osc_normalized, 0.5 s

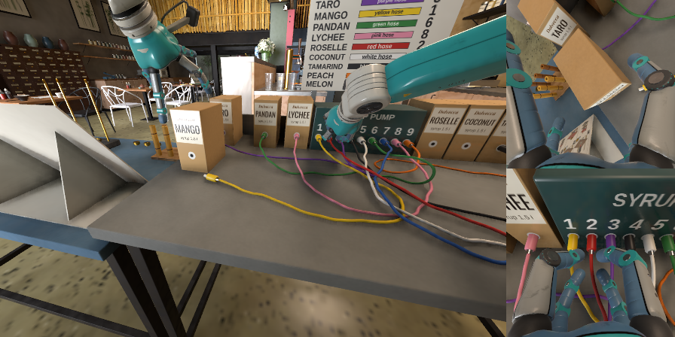R 662 -341 90, 76 -27 -60, -63 -52 -57, 26, tips 0 -19 123, 19 0 123, 0 20 124, -19 0 123. L 636 76 217, 59 -26 -76, -40 -92 0, 112, tips 0 63 123, 96 0 109, 0 -63 123, -96 0 109. Base. Head -9 28. Camera 167 -14 246, 88 -14 -46, -15 -99 0

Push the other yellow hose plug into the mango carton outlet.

[-0.121, 0.371, 0.068, -0.003, 0.068, 0.353, 0.49, 0.000, -0.024, 0.000, 0.029, 0.000, -0.001, 0.000, 0.019, -0.002, -0.024, 0.000, 0.000, -0.003, 0.054, 0.019, 0.000, 0.000, 0.000, -0.29, 0.000, -0.084, 0.003, 0.000, 0.000, 0.000, 0.000, 0.123, -0.001, 0.000, 0.000, 0.000, 0.000, 0.000, 0.000, 0.000, 0.000]
